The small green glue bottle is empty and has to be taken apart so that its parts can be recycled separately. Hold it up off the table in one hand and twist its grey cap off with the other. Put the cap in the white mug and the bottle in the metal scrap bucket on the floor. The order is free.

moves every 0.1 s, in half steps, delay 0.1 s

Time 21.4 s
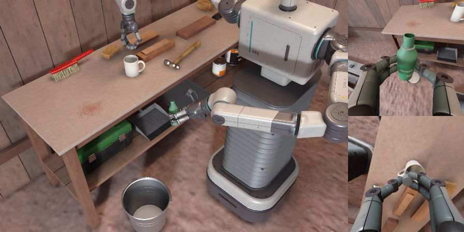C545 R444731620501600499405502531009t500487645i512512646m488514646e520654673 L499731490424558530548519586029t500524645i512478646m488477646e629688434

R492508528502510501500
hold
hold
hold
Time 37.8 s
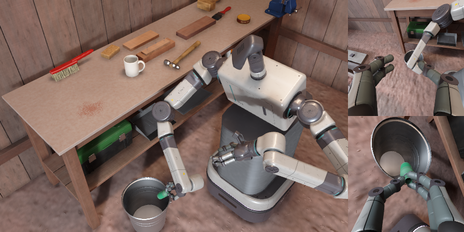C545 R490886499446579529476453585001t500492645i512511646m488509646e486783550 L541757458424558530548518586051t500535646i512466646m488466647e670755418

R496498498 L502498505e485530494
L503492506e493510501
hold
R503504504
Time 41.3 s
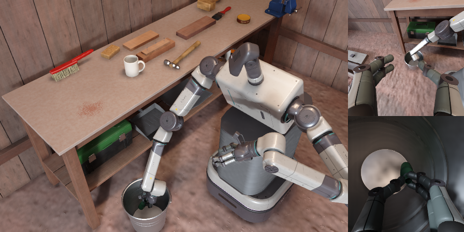C545 R454935516464591519466468588001t500491645i512511645m488509646e495804556 L541757459424558530548519586051t500535646i512466646m488466647e667762416

Rt500501500i500499500m500499500
Rt500499500i500501500m500501500
Rt500499499i500501499m500501499
Rt500499499i500501499m500501499
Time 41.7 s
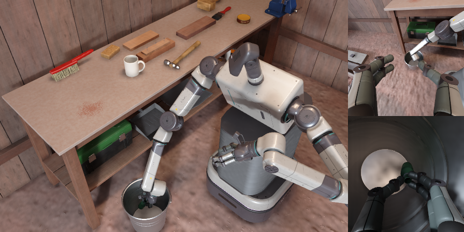C545 R454935516464591519466468588006t500489646i512513646m488511647e495804555 L541757459424558530548519586051t500535646i512466646m488466647e667762416

Rt500498500i500502500m500502500
Rt500491500i500508500m500509500
Rt500488500i500514500m500514500
Ri500514500m500514500
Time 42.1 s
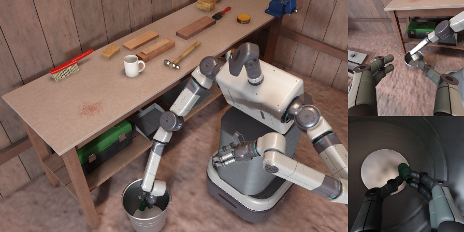C545 R454935516464591519466468588017t500483645i512518646m488516646e495804555 L541757459424558530548519586051t500535646i512466646m488466647e667762416

Ri500511500m500511500
Ri500503501m500503501
Ri500496501m500498501
Ri500494500m500496500
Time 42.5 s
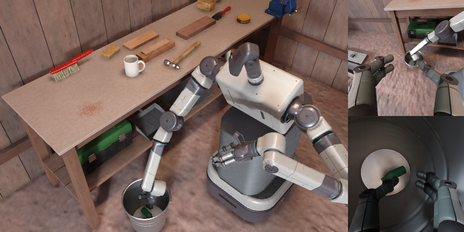C545 R454935516464591519466468588035t500476645i512529646m488527646e495804555 L541757459424558530548519586051t500535646i512466646m488466647e667762416

Ri500495500
Ri500497500m500498500
hold
R505488498
R514474494501500503500
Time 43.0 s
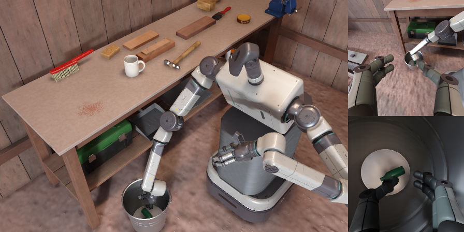C545 R454935516464591519466468588030t500476645i512523647m488524647e495804555 L541757459424558530548519586051t500535646i512466646m488466647e667762416

R530456486502500505500
R546436482503500506500
R554422475504502509500
R558416472506502510500
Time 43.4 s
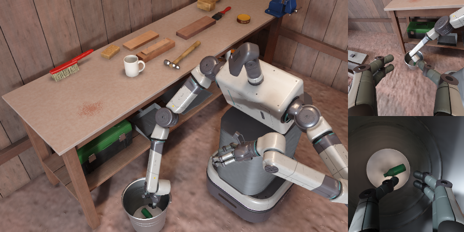C545 R461927513461590520467466588030t500476645i512523647m488523647e488799559 L541757459424558530548519586051t500535646i512466646m488466647e667762416

R561416471506502510500
R560416473506502510500
R560420473506502510500
R559420470506502510500
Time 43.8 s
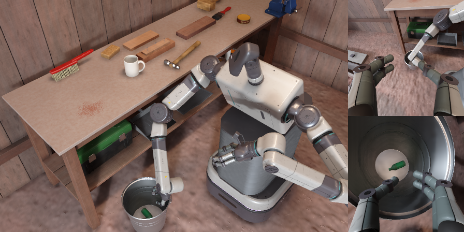C545 R473909507454586524471460587030t500476645i512523647m488523647e482792558 L541757459424558530548519586051t500535646i512466646m488466647e667762416

R559418470506502510500
R557420474504502509500
R545432479504500509500
R528450486503500506500
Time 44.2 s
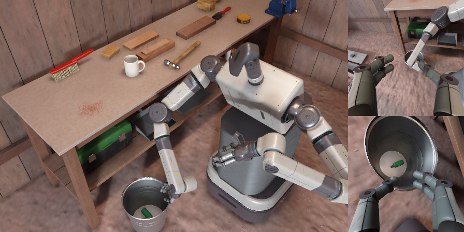C545 R486891501448581527475456586030t500476645i512523647m488523647e481787553 L541757458424558530548519586051t500535646i512466646m488466647e667762416

R517468493
hold
hold
hold
